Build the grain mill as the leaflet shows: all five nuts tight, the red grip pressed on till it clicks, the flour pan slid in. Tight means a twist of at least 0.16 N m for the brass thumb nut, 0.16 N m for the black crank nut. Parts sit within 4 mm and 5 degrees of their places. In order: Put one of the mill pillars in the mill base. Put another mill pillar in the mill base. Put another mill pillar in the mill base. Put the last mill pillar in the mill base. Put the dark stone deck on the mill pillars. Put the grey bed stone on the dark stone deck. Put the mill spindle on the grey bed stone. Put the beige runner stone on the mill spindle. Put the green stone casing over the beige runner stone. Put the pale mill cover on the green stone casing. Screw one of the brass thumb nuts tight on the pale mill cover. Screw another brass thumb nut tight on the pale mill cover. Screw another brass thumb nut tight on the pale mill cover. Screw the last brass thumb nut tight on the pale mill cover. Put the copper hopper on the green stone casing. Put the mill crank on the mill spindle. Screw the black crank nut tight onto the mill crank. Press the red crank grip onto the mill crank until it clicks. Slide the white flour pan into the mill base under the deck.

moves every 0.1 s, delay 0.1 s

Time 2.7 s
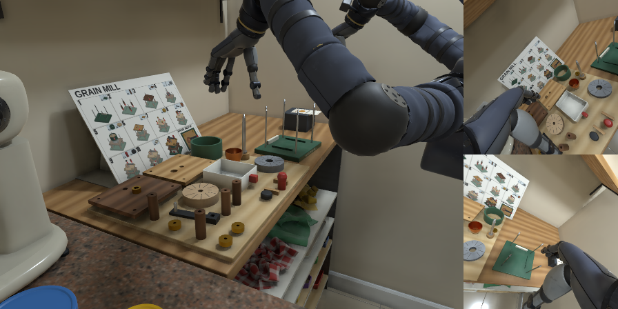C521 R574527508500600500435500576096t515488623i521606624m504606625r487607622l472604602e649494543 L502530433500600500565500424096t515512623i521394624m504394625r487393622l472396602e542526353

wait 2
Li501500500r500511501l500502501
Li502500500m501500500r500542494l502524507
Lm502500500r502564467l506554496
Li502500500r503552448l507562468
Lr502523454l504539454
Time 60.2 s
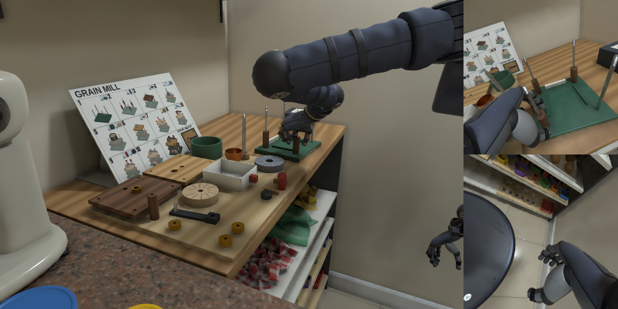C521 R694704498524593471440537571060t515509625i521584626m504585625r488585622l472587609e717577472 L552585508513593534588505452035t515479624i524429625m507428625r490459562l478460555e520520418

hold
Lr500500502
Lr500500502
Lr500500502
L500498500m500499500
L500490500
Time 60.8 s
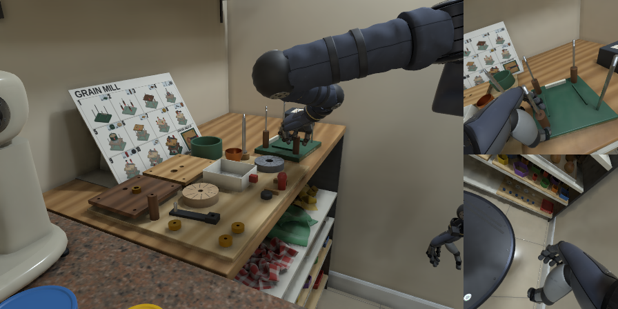C521 R694704498524593471440537571060t515509625i521584626m504585625r488585622l472587609e717577472 L552585508513593534588505452036t515479624i524428625m507428625r490459565l479461559e520520418

L500480500
L500466500e496481498
L500454500e495474498
L500447500e496471498
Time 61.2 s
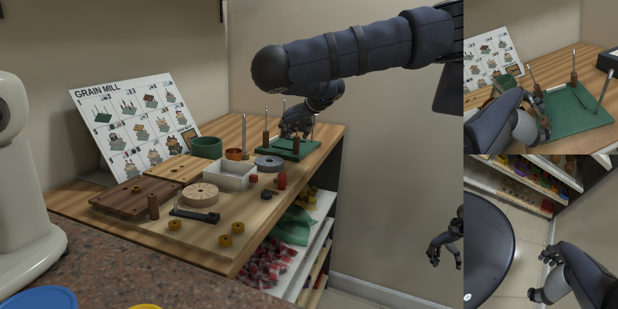C521 R694704498524593471440537571060t515509625i521584626m504585625r488585622l472587609e716577472 L552577508513593534588505453036t515479624i524428625m507427625r490459566l479461559e519516417

L500446499500499500500e497471498
L496447496499494501500
L491450491497489501500
L480462482496486501500
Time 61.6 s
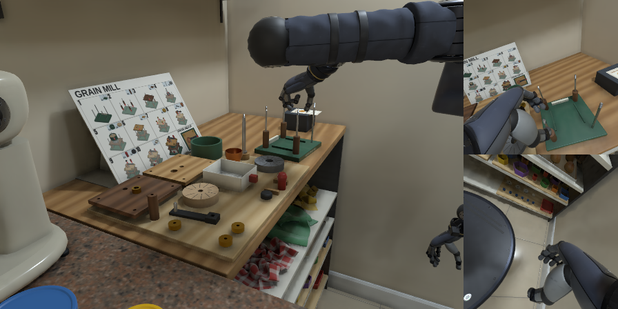C521 R694704498524593471440537571060t515509625i521584626m504585625r488585622l472587609e716577472 L551553508511593534590506456036t515479624i524428625m507427625r490459566l479461559e518503417

L469476473496484501500
L462491467496484501500e500491470
L459502464496485501500
L459507464496485501500
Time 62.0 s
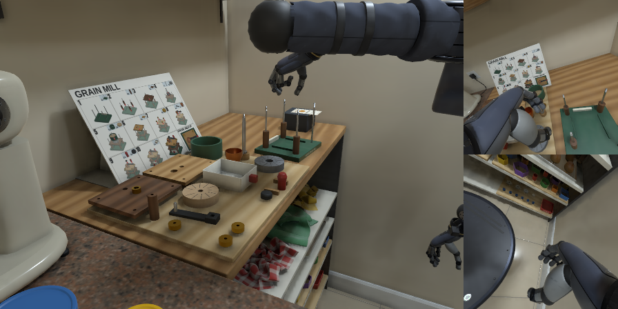C521 R694704498524593471440537571060t515509625i521584626m504585625r488585622l472587609e717577472 L539542497502595531597505477036t515479624i524428625m507427625r490459566l479461559e518497409

L461508465496485501500
L462509465496485500500
L462510463496485500500e507501470
L461509462496484500500
